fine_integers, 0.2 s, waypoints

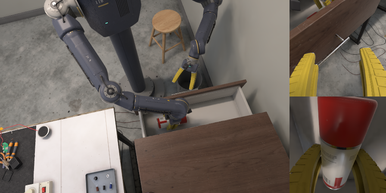R 616 16 9, -7 -22 -97, 96 -27 0, 63. L 469 194 81, 43 -61 -67, -82 -57 0, 88. Camera 864 -123 1118, -39 7 -92, 44 89 -12
61622,1555,888,23815,18112,-2812,6282,46861,19428,8057,22796,-11896,10174,8824

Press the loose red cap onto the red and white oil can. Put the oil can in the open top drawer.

61616,1559,498,23810,18148,-2736,5301,46886,19427,8036,22798,-11890,10168,8788
